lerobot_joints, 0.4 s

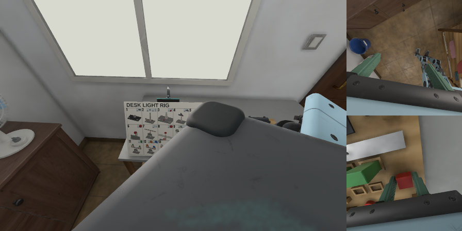R joints 119 127 -134 42 -77 62 -31, -151 -812 830, 0 -1 -100, -79 -62 1, 40. L joints 7 116 12 105 117 -91 18, 347 479 1215, 0 0 -100, 0 -100 0, 110. Torso joints 510. Base. Head -49 43. Camera 77 -62 1441, 48 -55 -68, -75 -66 0
{"right_j1.pos": 118.9, "right_j2.pos": 126.8, "right_j3.pos": -133.7, "right_j4.pos": 42.0, "right_j5.pos": -76.9, "right_j6.pos": 62.5, "right_j7.pos": -31.5, "right_grip.pos": 36, "left_j1.pos": 6.8, "left_j2.pos": 115.9, "left_j3.pos": 11.8, "left_j4.pos": 104.6, "left_j5.pos": 117.1, "left_j6.pos": -91.4, "left_j7.pos": 18.3, "left_grip.pos": 100, "t1.pos": 510.2, "forward.pos": 0.0, "left.pos": 0.0, "turn_left.pos": 0.0, "pan.pos": -48.7, "tilt.pos": 43.1}

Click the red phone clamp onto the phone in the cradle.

{"right_j1.pos": 116.0, "right_j2.pos": 127.2, "right_j3.pos": -131.9, "right_j4.pos": 44.7, "right_j5.pos": -76.5, "right_j6.pos": 62.5, "right_j7.pos": -30.2, "right_grip.pos": 0, "left_j1.pos": 6.8, "left_j2.pos": 115.8, "left_j3.pos": 11.7, "left_j4.pos": 104.5, "left_j5.pos": 117.1, "left_j6.pos": -91.4, "left_j7.pos": 18.3, "left_grip.pos": 100, "t1.pos": 510.2, "forward.pos": 0.1, "left.pos": -0.2, "turn_left.pos": 0.0, "pan.pos": -48.7, "tilt.pos": 43.0}
